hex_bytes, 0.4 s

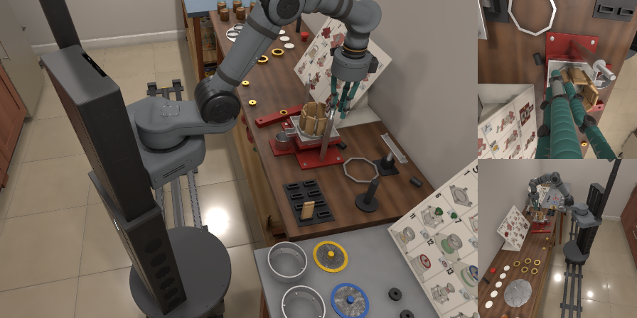R 304 675 854, 0 100 0, -50 0 -86, 23. Base. Camera 1648, -1 72 69, 100 1 0

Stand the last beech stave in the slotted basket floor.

BC9A898407FF801615D1F800800800
